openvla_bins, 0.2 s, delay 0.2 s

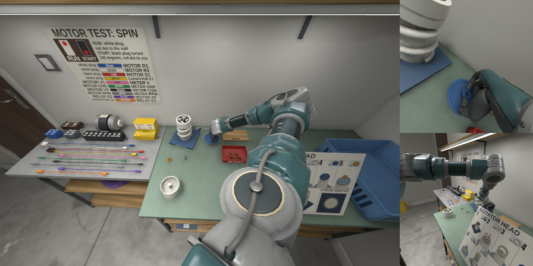R 79 31 871, 1 69 72, 2 -72 69, 10, tips 18 28 107, 18 63 109, 7 44 64, -10 41 58, -21 40 52. Base. Head -55 45. Camera 693, 0 -70 -71

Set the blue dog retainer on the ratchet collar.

115 103 108 127 129 129 0 128 128 128 128 128 128 128 128 128 128 129 127 128 129 128 128 128 128 128 128
